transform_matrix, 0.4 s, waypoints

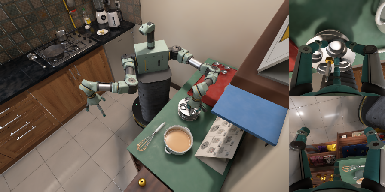R 427 -485 188, 0 0 -100, 0 100 0, 142, tips 0 -82 147, 71 41 147, -71 41 147. L 549 206 107, 0 0 -100, 79 -62 0, 54, tips 0 35 146, 30 -17 147, -30 -18 146. Base. Camera 1110 -201 1069, -63 6 -77, 17 98 -6
right matrix: -1.000 0.000 -0.002 0.427 0.000 1.000 0.001 -0.485 0.002 0.001 -1.000 0.188; gripper: 0.142; thumb: 0.000 -0.082 0.147; index: 0.071 0.041 0.147; middle: -0.071 0.041 0.147
left matrix: 0.619 0.785 0.004 0.549 0.785 -0.619 0.002 0.206 0.004 0.002 -1.000 0.107; gripper: 0.054; thumb: 0.000 0.035 0.146; index: 0.030 -0.017 0.147; middle: -0.030 -0.018 0.146
base: 0.000 0.000 0.000

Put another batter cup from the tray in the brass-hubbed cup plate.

right matrix: -1.000 0.001 0.000 0.427 0.001 1.000 0.001 -0.485 0.000 0.001 -1.000 0.188
left matrix: 0.620 0.784 0.005 0.550 0.784 -0.620 0.004 0.206 0.006 0.001 -1.000 0.108; gripper: 0.062; thumb: 0.000 0.038 0.146; index: 0.033 -0.018 0.147; middle: -0.033 -0.019 0.146
base: 0.000 0.001 0.000
